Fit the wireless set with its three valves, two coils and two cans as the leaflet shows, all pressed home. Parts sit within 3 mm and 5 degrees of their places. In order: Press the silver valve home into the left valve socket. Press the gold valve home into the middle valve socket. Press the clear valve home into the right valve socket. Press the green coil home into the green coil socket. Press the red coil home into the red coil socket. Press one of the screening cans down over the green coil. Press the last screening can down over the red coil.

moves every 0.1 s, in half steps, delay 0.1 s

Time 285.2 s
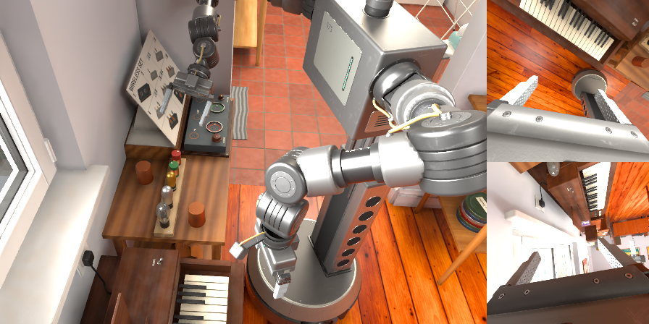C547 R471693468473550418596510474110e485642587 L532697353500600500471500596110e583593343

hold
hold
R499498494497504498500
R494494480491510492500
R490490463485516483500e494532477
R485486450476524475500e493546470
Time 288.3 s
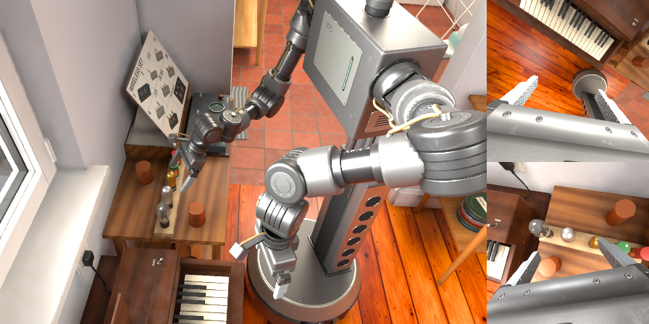C547 R465757467454587480460500591110e540723535 L532697353500600500471500596110e583593343

R500500500500500500460
R500500500500500500460
hold
R499500502500500500464
hold
hold
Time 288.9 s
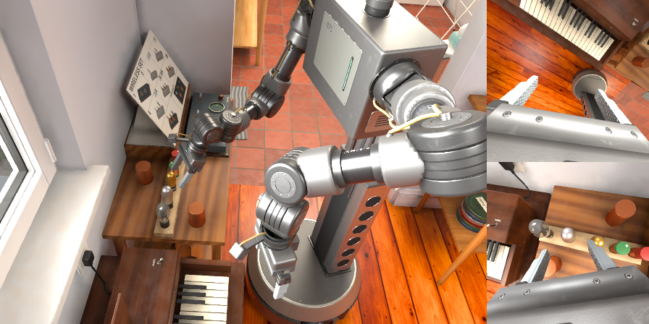C547 R465757467454587480460500592066e540723535 L532697353500600500471500596110e583593343

hold
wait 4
R495512497500500500495
R485526493501500498500
R476544489503500495500
R468558487504500491500
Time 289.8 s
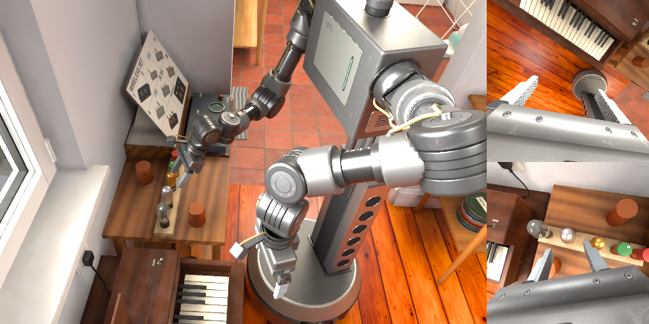C547 R463759466455587480460500592058e540723533 L532697353500600500471500596110e583593343

R468568484505500489500
R469566485504500491500
R476556489503498495500
R481544493502498497500
R486530496
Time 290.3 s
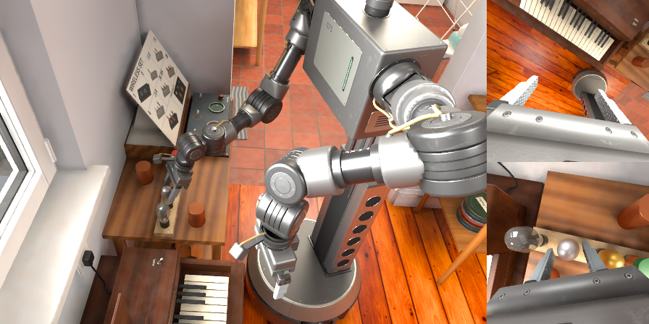C547 R456776462462591483459500591054e535718521 L531697353500600500471500596110e583593343

R491520496
R496512500
hold
hold
hold
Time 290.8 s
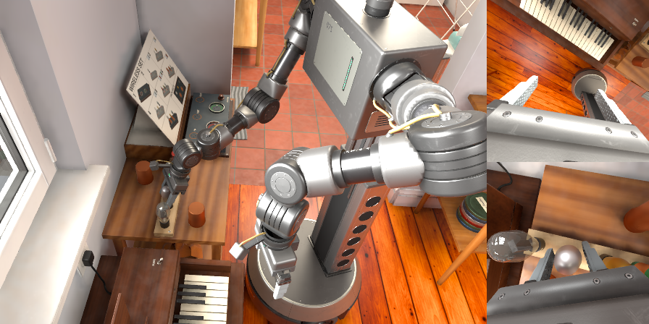C547 R453781462463591484459500591054e533716519 L532697353500600500471500596110e583593343

R500500500500500500478
hold
hold
hold
hold
hold
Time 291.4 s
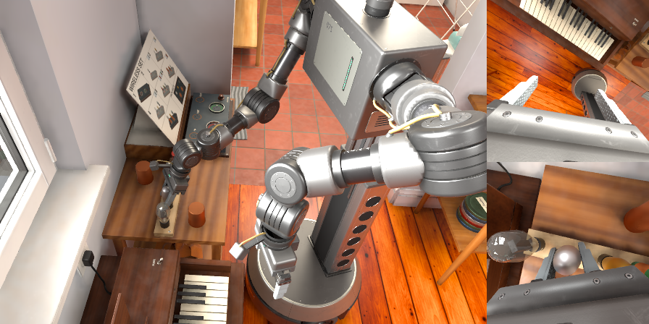C547 R453781462463591484459500591040e533716519 L532697353500600500471500596110e583593343

R500490500
R500476500
R502458504500502500490
R509440508
R518426524500504500500
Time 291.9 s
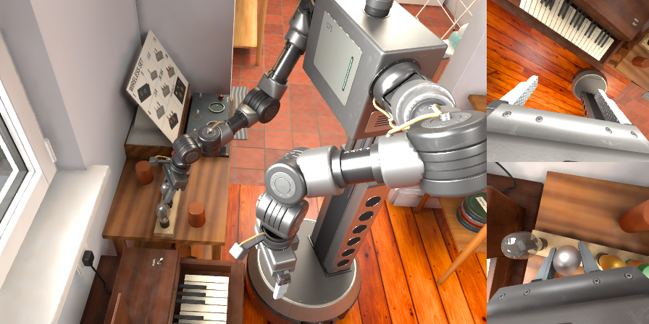C547 R454774462463591484460500591039e534716520 L532697353500600500471500596110e583593343

R530418543500508500500
R538424563500512500500
R541434581500514500500
R535454594501516498500
R530472605501518498500
